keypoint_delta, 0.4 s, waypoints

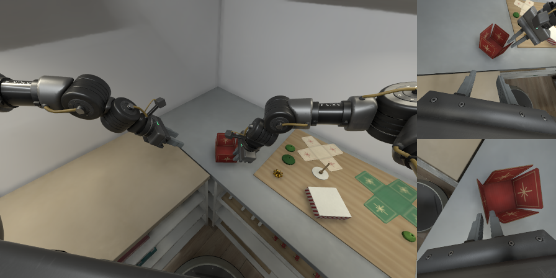R 116 535 407, -25 93 27, 3 -27 96, 15. L -114 421 396, 56 77 31, 48 0 -88, 46. Base. Camera 1420, 0 73 69, 100 0 0

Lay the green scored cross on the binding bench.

R501468495500500500500500500 L500500500 B500500500
